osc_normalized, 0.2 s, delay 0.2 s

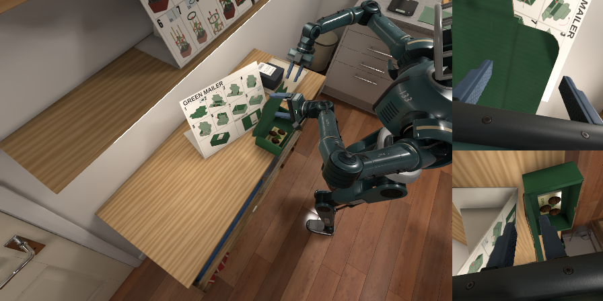R 499 -156 1054, 13 49 -86, -96 28 1, 31. L 532 72 1088, 88 -25 -41, 39 -11 91, 88. Base. Camera 496 814 1863, 17 -50 -85, -95 -32 0

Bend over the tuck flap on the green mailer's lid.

[-0.001, 0.004, 0.004, 0.006, -0.004, 0.006, 0.44, 0.000, 0.000, 0.000, 0.000, 0.000, 0.000, -0.60, 0.000, 0.000, 0.000]
